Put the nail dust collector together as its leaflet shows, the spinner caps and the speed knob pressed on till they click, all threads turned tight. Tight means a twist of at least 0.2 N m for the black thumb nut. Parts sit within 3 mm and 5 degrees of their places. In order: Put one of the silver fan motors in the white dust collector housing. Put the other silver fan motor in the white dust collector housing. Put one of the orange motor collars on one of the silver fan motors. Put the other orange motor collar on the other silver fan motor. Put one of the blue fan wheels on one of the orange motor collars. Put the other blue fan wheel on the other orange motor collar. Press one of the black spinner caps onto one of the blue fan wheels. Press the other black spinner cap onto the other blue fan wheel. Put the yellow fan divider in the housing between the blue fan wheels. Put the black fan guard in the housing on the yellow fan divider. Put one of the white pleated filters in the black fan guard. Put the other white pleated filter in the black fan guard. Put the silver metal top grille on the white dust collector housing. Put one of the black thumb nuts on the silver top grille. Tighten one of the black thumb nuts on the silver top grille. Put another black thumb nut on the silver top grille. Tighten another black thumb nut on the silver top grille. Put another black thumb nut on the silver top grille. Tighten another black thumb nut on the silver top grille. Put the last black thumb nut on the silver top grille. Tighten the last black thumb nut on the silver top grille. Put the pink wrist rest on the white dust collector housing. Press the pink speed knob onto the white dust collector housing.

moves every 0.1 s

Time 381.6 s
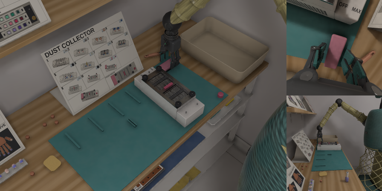C549 R531770537501600499433501574058e596618500

R500504499
hold
hold
hold
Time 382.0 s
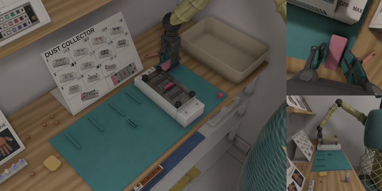C549 R531771537501600499433501574058e596618500

R500499500500500500460
R500499500500500500460
R500499500500500500460
R500500499500500500490
R500500499500500500490
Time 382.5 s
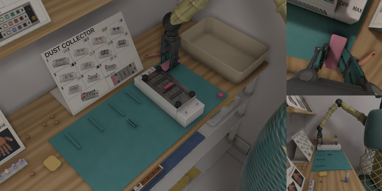C549 R531771537501600500433501574044e596618500

R500500499500500500490
hold
hold
R500500500
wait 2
R500489500
R500476500
